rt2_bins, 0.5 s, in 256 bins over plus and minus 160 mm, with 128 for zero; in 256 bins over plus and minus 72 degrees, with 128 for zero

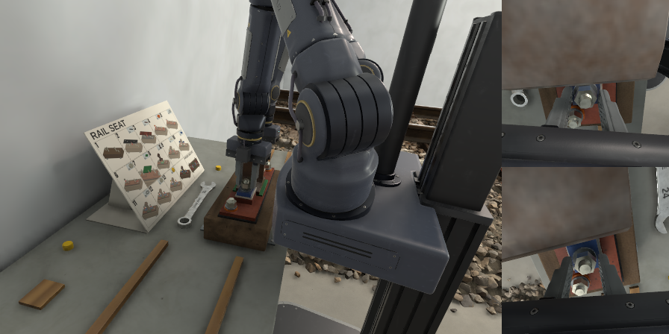R 320 -180 141, 0 0 -100, 100 1 0, 32. L 291 -18 140, 0 0 -100, -100 -1 0, 32. Base. Camera 28 649 514, 32 -85 -42, -92 -39 8

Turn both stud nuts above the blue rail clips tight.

0 128 128 128 128 128 189 255 128 128 128 128 128 189 255 128 128 128
